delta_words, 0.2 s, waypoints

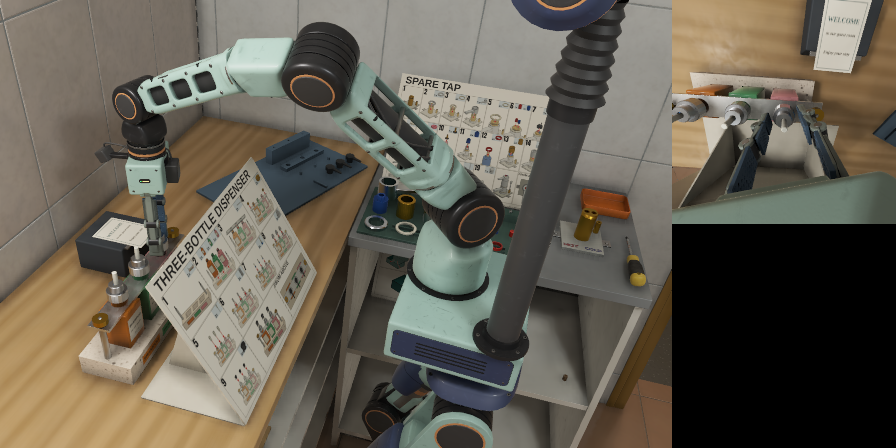R -293 712 947, 0 100 0, -9 0 100, 46. Base. Camera 1722, 4 57 82, 100 -7 0

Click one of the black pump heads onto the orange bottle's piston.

R up 4 B500500500
